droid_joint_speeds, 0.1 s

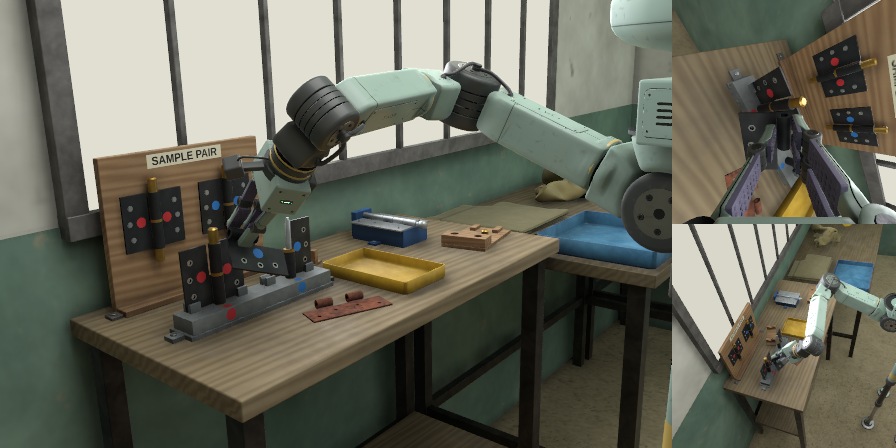R joints -12 114 -86 103 -110 97 31, 582 484 154, 69 18 -70, 73 -20 66, 19. Torso joints 608. Base. Camera -300 841 390, 84 -49 -24, -51 -86 -4

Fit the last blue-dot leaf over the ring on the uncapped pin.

[0.24, 0.00, 0.03, 0.33, -0.35, -0.04, 0.69, 1.00, 0.000, 0.000, 0.000, 0.00]
